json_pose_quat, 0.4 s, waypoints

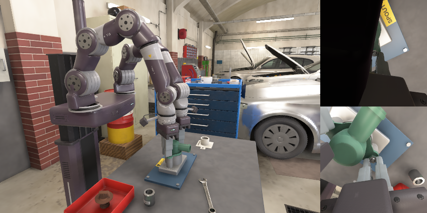R 400 -186 95, -1 0 -100, 62 -78 0, 12. L 432 -82 95, -1 0 -100, -63 78 0, 12. Base. Camera 545 -829 433, -25 94 -23, 97 25 -2
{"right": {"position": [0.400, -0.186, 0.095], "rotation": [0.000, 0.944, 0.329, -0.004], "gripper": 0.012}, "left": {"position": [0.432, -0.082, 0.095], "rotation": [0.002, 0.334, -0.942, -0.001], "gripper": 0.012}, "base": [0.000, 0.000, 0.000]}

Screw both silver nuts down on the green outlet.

{"right": {"position": [0.398, -0.184, 0.095], "rotation": [-0.001, 0.985, 0.175, -0.004], "gripper": 0.027}, "left": {"position": [0.433, -0.085, 0.095], "rotation": [0.001, 0.180, -0.984, -0.002], "gripper": 0.022}}
